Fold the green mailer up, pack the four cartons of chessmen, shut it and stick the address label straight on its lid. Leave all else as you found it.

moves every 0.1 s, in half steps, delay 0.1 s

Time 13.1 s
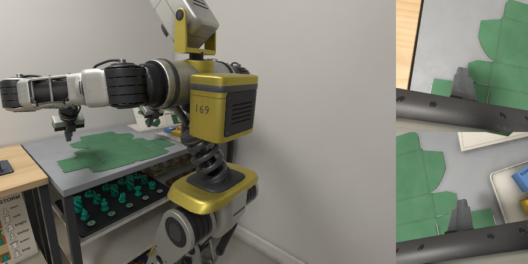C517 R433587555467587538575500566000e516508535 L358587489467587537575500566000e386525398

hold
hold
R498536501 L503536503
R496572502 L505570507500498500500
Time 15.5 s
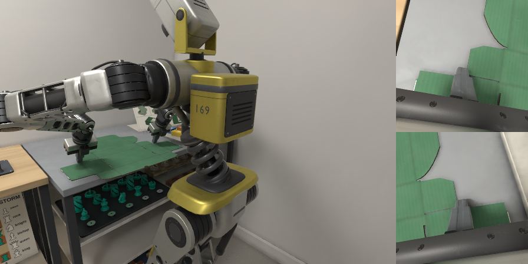C517 R444605537463585537571500571000e520517536 L377605471464586537571500570000e386534385

R539510452496496495500 L547510440
R532510461498496496500 L539512452497496497500
R522510474498496496500 L526510468
R513504484 L514506481
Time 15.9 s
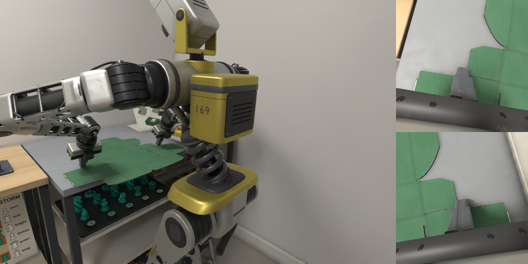C517 R450605529463585536569500573000e525520537 L385605461463585536569499573000e386534376

R507496491 L506498489
R503478497 L500480496
R497462503 L498462501
R499472503 L498470501
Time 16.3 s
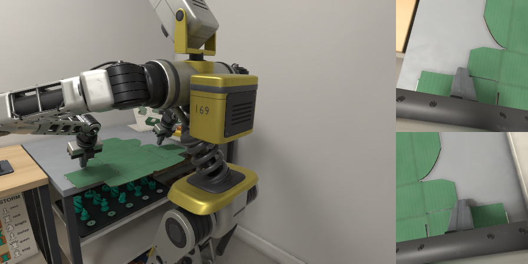C517 R451602528464587534568500573000e527519537 L386602459464586535569500573000e386533374

R501490502 L498490501
hold
hold
R482492477489500489540 L547490477492500490500e498488501
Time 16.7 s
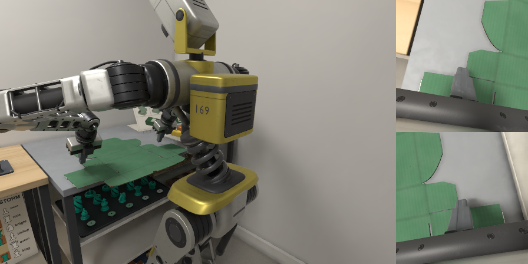C517 R451599528464587534568500573000e528517537 L386599459464587535569500573000e386532374

R462486451481502480540 L593482453482500482500e497486497
R448490426480500478540 L612486447482500482500e499496507
R445504412481500480540 L618498451485500485500e501512519
R441512410482500482540 L622504454486500486500e500516532
